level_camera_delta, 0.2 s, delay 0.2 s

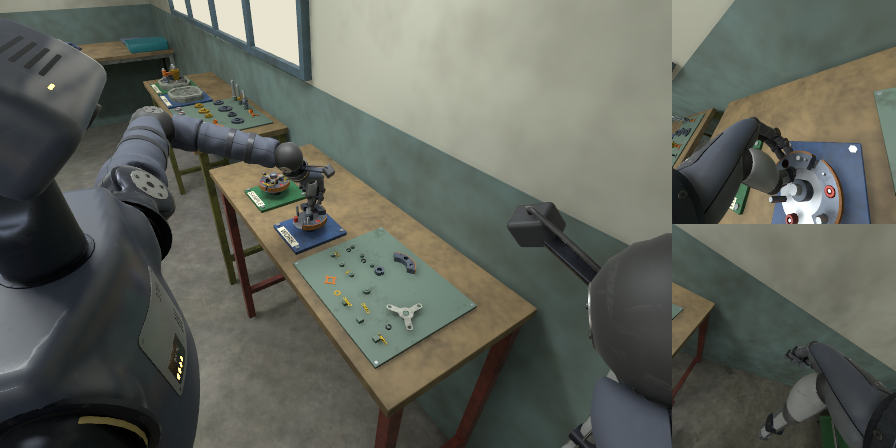R 240 316 142, 0 100 0, 95 0 30, 96, tips 15 -12 123, 21 106 124, 4 106 125, -13 107 122, -28 104 102. L -65 604 918, 0 100 0, -38 0 -92, 16, tips 15 -30 124, 24 -62 125, 6 -62 125, -10 -43 56, -22 -42 51. Base. Camera 672, 0 60 80, 100 0 0

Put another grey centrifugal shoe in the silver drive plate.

R500500500 L500503500500500500485t502486496i499507498m500506498r499500501l500500501 B500500500
